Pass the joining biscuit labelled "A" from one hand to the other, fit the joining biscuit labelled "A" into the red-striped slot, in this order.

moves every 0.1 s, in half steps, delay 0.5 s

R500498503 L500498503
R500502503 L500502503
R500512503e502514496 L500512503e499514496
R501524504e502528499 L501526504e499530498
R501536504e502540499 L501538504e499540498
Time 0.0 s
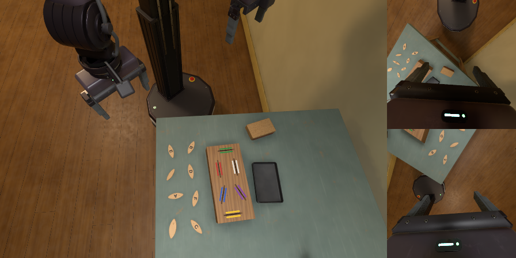C568 R459602313500600500427500432110e401507354 L535591363500600500573500568110e557487433

R500544503e501544494 L500544503e501544494
R500550503e501546492 L500550503e503546490
R500546503e502544493 L500546503e499544493
R500540503e502540496 L500540503e498542497
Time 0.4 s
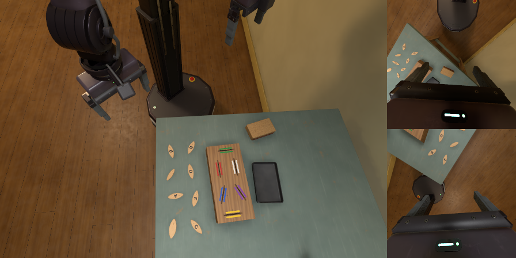C568 R459604313500600500427500432110e401508354 L535593363500600500573500568110e557488432

R500536503e502540499 L501538504e499540498
R499536506e500540497 L501538504e499542498
R500536503e500542497 L500538503e500542497
R500538503e502540496 L500538503e500542497
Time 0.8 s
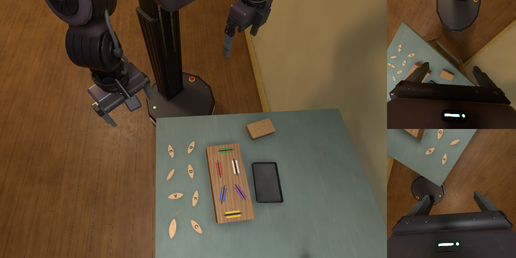C568 R459615313500600500427500432110e401517353 L535604363500600500573500568110e557498432

R500540503e502540496 L500538503e499540496
R500536503e502538499 L500536503e499540498
R500536503e502540499 L500538503e498542497
R500538503e502542496 L500540503e498542497
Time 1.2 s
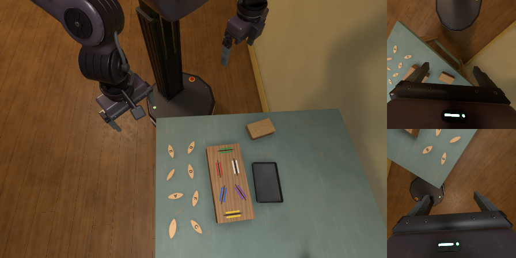C568 R459624313500600500427500432110e401527353 L535613363500600500573500568110e557507432

R500534503e502540499 L501536504e499540498
R500522503e502534503 L500522503e498534504
R501510504 L500508503e497520502
hold
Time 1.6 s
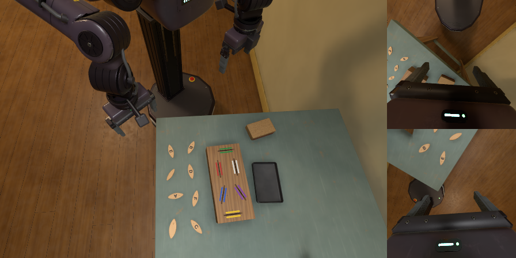C568 R459633313500600500427500432110e401535353 L535622363500600500573500568110e557516432

R500498503
hold
hold
R514504476497508500490 L500498497499490506480
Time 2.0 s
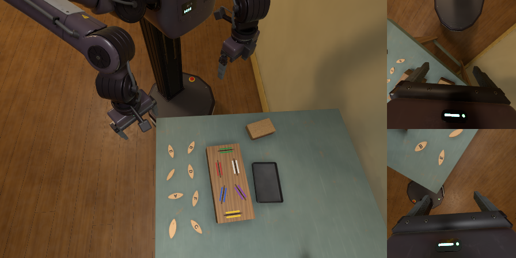C568 R459640313500600500427500432110e401544354 L535629363500600500573500568110e557524432

R528510448495516497481 L501496492501480512460
R537516433495522497500 L502496486502476516500
R539518424493524498471e544510443 L500494484502472516460
R541522422492524496500e551508445 L500492484501470517460
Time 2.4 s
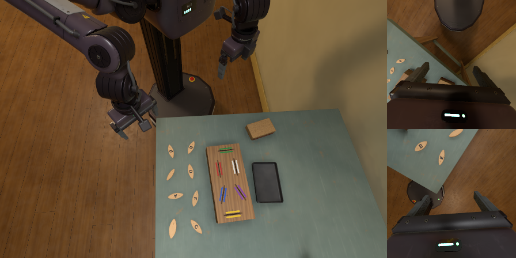C568 R459639313500600500427500432110e401544354 L535628363500600500573500568110e557525433

R541524422490524497472 L500492487501470517460
R539528424492524496500 L499492486501470517460
R538532425491524495500 L499492486501470517460
R539536426491524495500 L499492483502470519466
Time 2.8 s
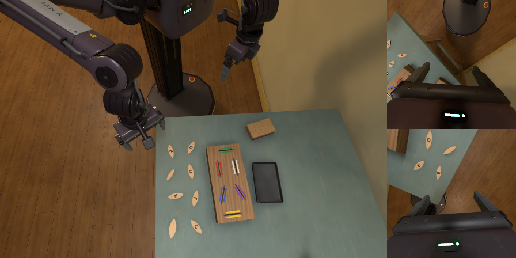C568 R465642301501600497418499442106e405547346 L535628360491600501562505578100e561527432

R539536426492524496500 L500492484502472519500
R537538428492522496500 L500492484502472516500
R535538434492520496497 L500492484502472516500
R528534445493518498497 L499492488501476514500
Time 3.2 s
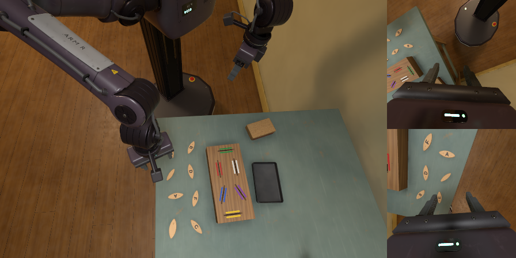C568 R473648285502600492410499456071e417549334 L535626357480598499544510589060e570531432

R524526459493514498497 L498492491500482510500
R514512479496506498497 L499496496499490506500
hold
hold
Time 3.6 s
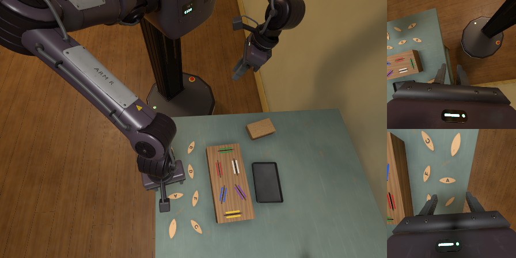C568 R482658267503599486403499475071e430553325 L535624352466594494518513598026e577537432

L501498504
hold
hold
hold
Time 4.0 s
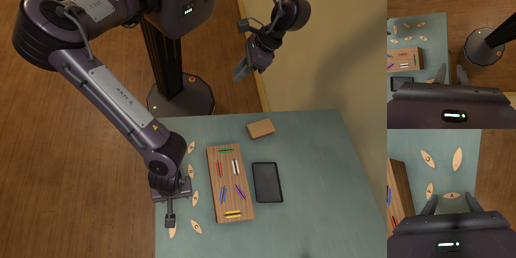C568 R486663259503599483401500483068e439558321 L535624349461591490506513599026e582540433

hold
hold
hold
R498496504 L499498506
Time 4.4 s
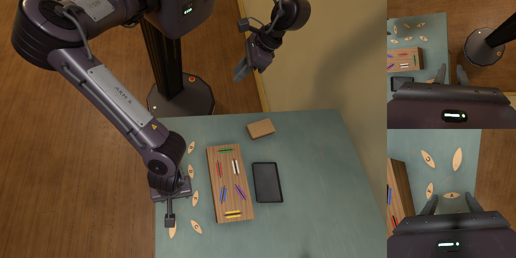C568 R486663259503598483401500483068e439558321 L535624350461591490506513599026e582540433

R498494504
L499498506
hold
L500498503
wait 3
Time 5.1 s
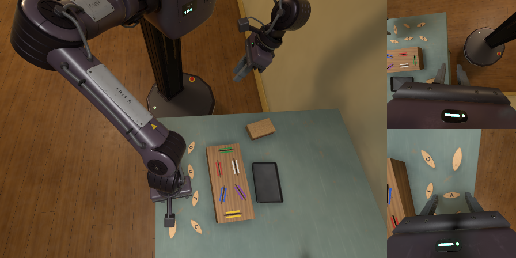C568 R486663259503598483401500483068e439558321 L535623350461591490506513599026e582540433

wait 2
R499518506497500500500
R501538507
R499540506
R500528503
R501516504
R501508504
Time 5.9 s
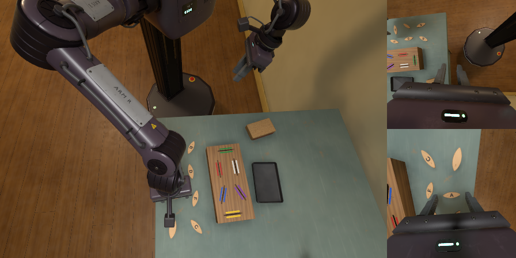C568 R486662259503598483401500483068e439558321 L535623350461592490506513599026e582540433

hold
hold
hold
R500500503500500500479
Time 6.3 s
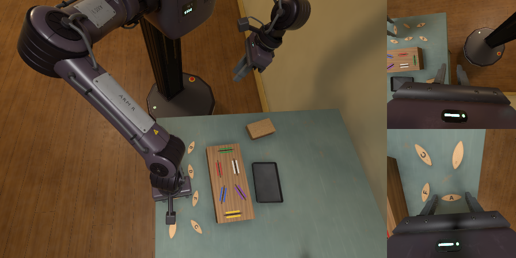C568 R486671259503598482401500483068e440561319 L535623350461592490506513599026e582540433

hold
hold
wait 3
R501500502
R501500502500500500494
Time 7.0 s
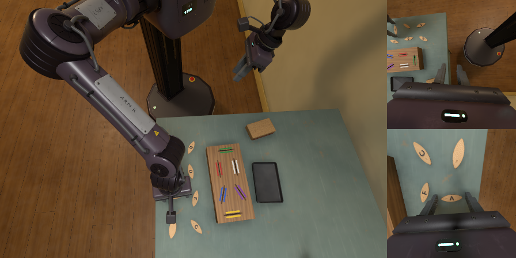C568 R486672260503598482401500483068e440562319 L535623350461591490506513599026e582540433

hold
hold
R501480502498496497500 L499498496501490507500
R501460502495490494500 L499498486501478512500
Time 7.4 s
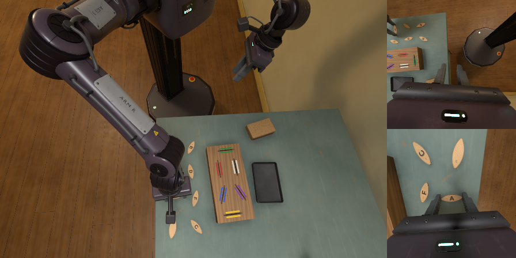C568 R486672260503598482401500483052e440562319 L535623350461592490506513599026e582540433

R503452500490484490500e462480517 L498496481501472514500
R503454500486478485500e449486519 L497494480501470517500
R506456501485472481500e440496521 L498496478502468519500
R507460502484472480500 L500496477502468519500
R509464505482474481500 L497496477500470520500
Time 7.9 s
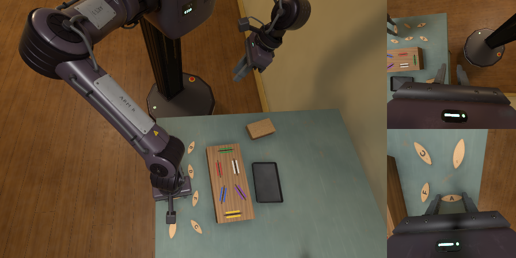C568 R486670259504598481402501482052e439561319 L535623349459591489502513599026e583541433

R513466510484474482500 L497496477499470518500
R517466522484472482500 L501496479501468517500
R526466536484472482500 L501494479502468519500
R534472550485474481500 L500496477502468519500
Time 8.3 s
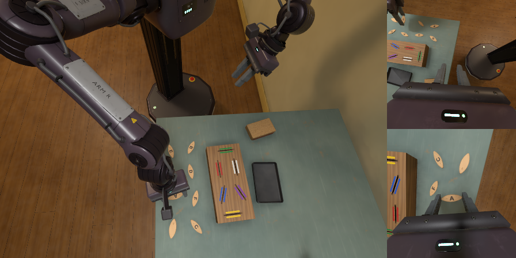C568 R487661259519595474407509465052e426558324 L535623344452585480478510597026e589548434

R540478560485474481500e457530523 L502496476501468517500
R545480567485472481500e467514523 L502496476501470517500
R545478567484472482500e480496520 L502496476502470519500
R543480568484472482500e488488517 L502496476502468519500
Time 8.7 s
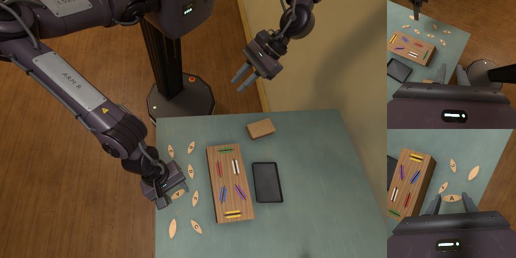C568 R490654260535588469416515448052e411563330 L534622339447579470458506590026e594555435

R542480566484472480500e488492514 L503494478501468517500
R542480566484472480500e492496509 L501496479501468517500
R540480568485472481500 L500496477500468520500
R540482568485474481500 L504496476500468520500
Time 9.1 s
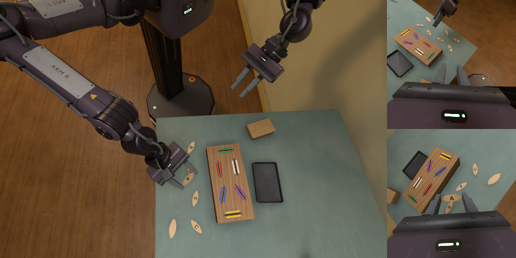C568 R499648273556576469434519427052e401568336 L534621332445571457434495575026e598561436

R543480568485474481500 L506496478501470517500
R541480569485472481500 L502498480501470517500
R540480570484472480500 L498500481502468519500
R539480569482472481500 L498506484502468519500
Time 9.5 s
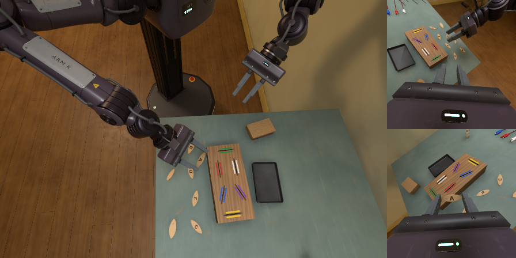C568 R509644288573563474454517413052e399565339 L535621327448565444419484557026e600567436

R538482564485474484500 L495510487501468517500e497516487
R533484558488478484500 L491518492501470517500
R524488547490482487500 L486526495501470517500
R514492527495490494500 L486528498501474514500
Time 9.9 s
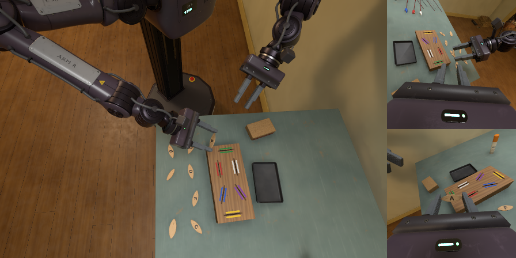C568 R518640302585550484475512404052e398567340 L536620321454558433411471536026e601572436

L488522501501480512500
L494510502
hold
L500498503500500500500
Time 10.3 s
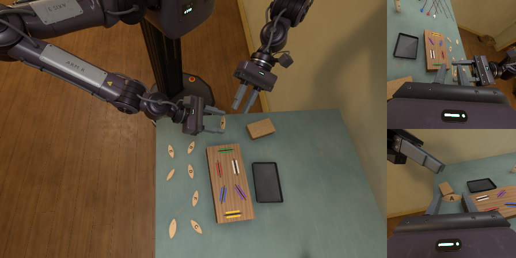C568 R526636316593536496495502400052e398573337 L534623317463553424410458514026e601576433

hold
hold
hold
hold
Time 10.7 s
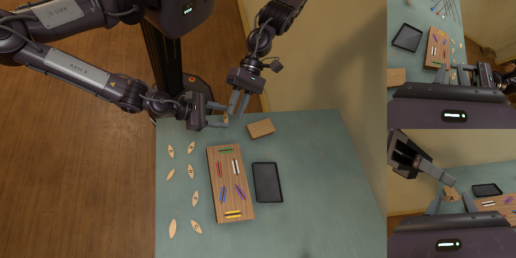C568 R528636319594534500500500400052e398575337 L532628317471551419413450500026e600581431

R500500503
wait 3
L495512504498500501500
L491526505
L490526503
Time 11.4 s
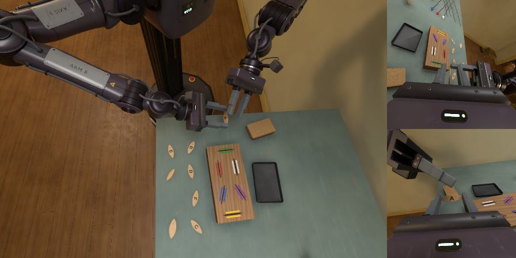C568 R528636319594534500500500400052e398575337 L532628317471551419413450500026e600581431

L490520503
L491514502
L494508502
L498504504
hold
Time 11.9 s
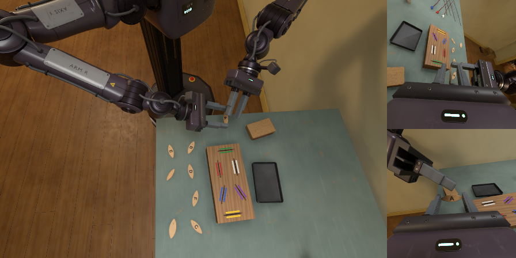C568 R528636319594534500499500400052e398575337 L531631317470551419414450500026e600583430

hold
hold
L500498503499500498474
hold
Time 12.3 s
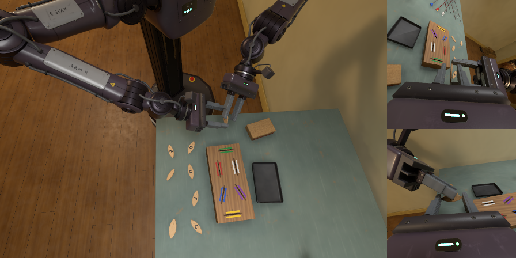C568 R528636319594534500499500400052e398575337 L529635317470551419414450500026e600585429

hold
hold
hold
L501498502
hold
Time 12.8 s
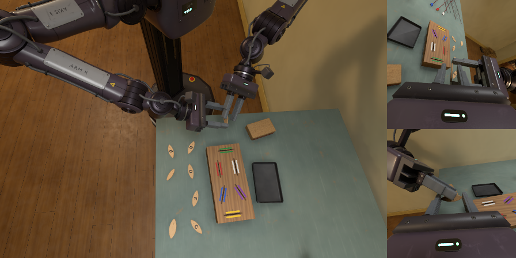C568 R528636319594534500499500400052e398575337 L529635317471551419413450500026e600585429

hold
hold
hold
hold
L503498500
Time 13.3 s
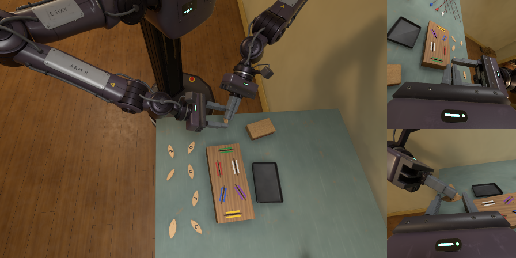C568 R528636319594534500500500400052e398575337 L529635317470550419413450501003e600585429

hold
hold
R498498504499500498523
hold
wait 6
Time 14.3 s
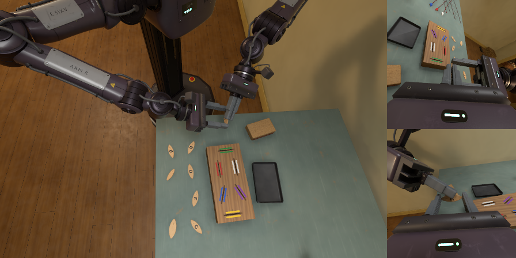C568 R528636319594533499499500400052e398575337 L529635317470550419413450501003e600585429

R471488502
R442478500
R425470492 L499498506
R420468482 L498500501
R418468473 L497508477499498493500
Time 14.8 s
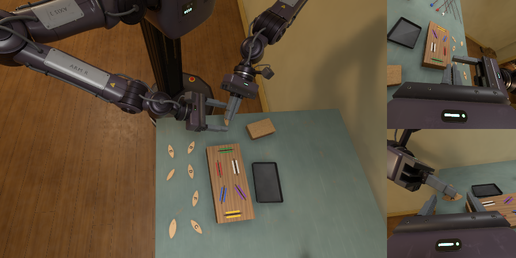C568 R528636319594533499499500400075e398575337 L529635316471551419413450500003e599585429

R417468469 L493518452500494484500
R417470466 L489526435501492479500e449490428
R423470469 L489530425502492476500
R435472475 L488528423502492476500
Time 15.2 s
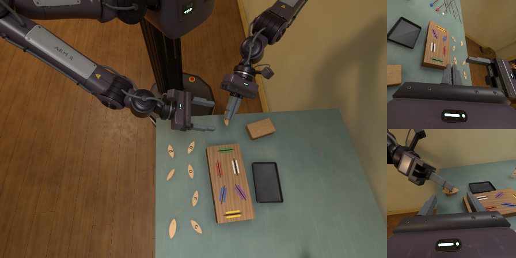C568 R515631317594533499499500400075e398560343 L529635317471551419413450500003e600585429

R450478481 L489530425502492473500
R474488493 L491530423502492473500
L490528426502492476500
L492530448499494483500
